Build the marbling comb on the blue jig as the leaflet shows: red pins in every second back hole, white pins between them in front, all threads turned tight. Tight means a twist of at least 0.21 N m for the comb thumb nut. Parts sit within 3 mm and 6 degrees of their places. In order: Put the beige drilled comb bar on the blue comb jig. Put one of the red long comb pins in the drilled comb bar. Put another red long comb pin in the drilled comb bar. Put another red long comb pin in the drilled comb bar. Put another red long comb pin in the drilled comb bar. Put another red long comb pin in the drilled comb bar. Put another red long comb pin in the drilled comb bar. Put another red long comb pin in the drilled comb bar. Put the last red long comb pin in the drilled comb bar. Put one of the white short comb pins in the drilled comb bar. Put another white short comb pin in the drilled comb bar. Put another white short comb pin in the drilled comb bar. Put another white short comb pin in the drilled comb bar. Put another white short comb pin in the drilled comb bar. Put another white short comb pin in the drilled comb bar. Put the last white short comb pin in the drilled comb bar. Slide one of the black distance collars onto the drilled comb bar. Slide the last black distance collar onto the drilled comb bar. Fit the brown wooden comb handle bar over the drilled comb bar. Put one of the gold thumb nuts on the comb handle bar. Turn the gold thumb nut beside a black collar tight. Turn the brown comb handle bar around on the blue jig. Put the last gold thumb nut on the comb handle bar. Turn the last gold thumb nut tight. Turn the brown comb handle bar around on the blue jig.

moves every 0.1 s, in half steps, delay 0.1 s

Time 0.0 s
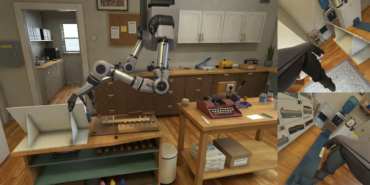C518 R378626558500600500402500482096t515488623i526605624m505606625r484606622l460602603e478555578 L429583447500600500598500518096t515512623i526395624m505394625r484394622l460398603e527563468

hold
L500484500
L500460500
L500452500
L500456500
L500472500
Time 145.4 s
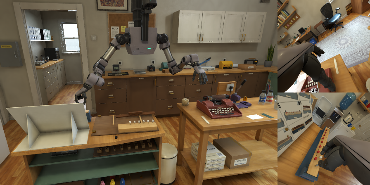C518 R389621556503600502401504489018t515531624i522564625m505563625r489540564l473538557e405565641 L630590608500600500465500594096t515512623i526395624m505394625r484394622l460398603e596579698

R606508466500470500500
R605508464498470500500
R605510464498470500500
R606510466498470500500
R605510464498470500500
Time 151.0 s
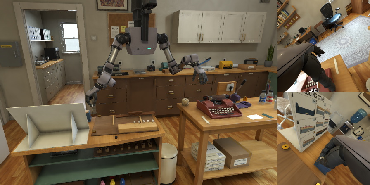C518 R408619547500600500406500465003t515537624i521556626m505553625r488542556l472540551e421574638 L630590608500600500466500594096t515512623i526395624m505394625r484394622l460398603e596578699

R396486532500526500500
R398488532500526500500
R403492529500526502500
R407500526502524502500
R426516521502520500500
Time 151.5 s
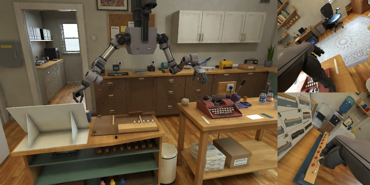C518 R380616555500600500401500490003t515537624i521556626m505553625r488542556l472540551e400561641 L630590608500600500466500594096t515512623i526395624m505394625r484394622l460398603e596578699

R458536513500512500500
R487540506
R498528502
R500514498
R500508500
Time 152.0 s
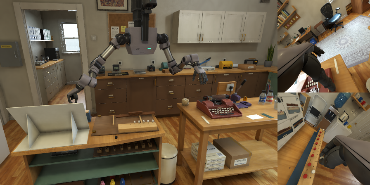C518 R370622558500600500400500500003t515537624i521556626m505553625r488542556l472540551e399560640 L630590608500600500465500594096t515512623i526395624m505394625r484394622l460398603e596579699

R500506500
R500504500t503513495m500496498r500501499l500501499
hold
hold
hold
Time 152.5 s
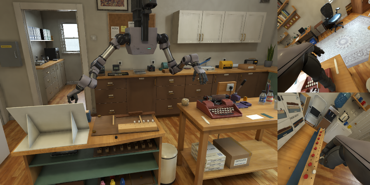C518 R369624558500600500400500499003t516537624i521557626m505553625r488543556l472540551e400561640 L630590608500600500465500594096t515512623i526395624m505394625r484394622l460398603e596579698

hold
Rt501512496i499490496
hold
hold
R496504501
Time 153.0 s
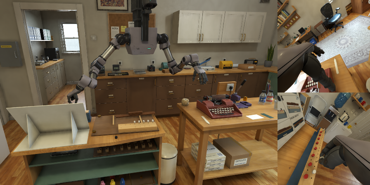C518 R370624558500600500400500499003t516537624i521557626m505553625r488543555l472540550e400561640 L630590608500600500465500594096t515512623i526395624m505394625r484394622l460398603e596579698

R492506501
hold
R498502500
R500504500
R500504500
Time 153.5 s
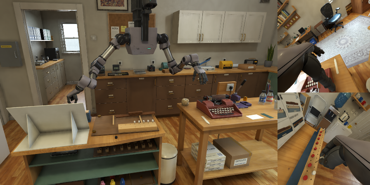C518 R369625558500600500400500499003t516537624i521557626m505553625r488543555l472540550e400561640 L630590608500600500465500594096t515512623i526395624m505394625r484394622l460398603e596579699

R500506500
R500506500
hold
R500502500
hold
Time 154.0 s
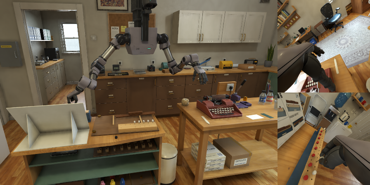C518 R369626558500600500400500499003t516537624i521557626m505553625r488543555l472540550e401561640 L630590608500600500465500594096t515512623i526395624m505394625r484394622l460398603e596579699

Rt500512496
R500502500
R502520500499502504500
R506538501497502509500
R509544503498500511500
R506536501497500509500t501509497i499493497m500498499
